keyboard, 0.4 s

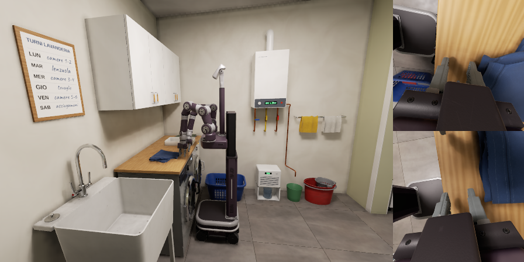R -124 567 1805, -14 85 -51, -99 -6 16, 35. L -160 572 1664, -8 100 -6, -98 -7 16, 36. Base. Camera 1484, -1 19 98, 100 3 0

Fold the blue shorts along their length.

R> a9 r37 w1 l2 z4 L> a10 r37 w1 l2
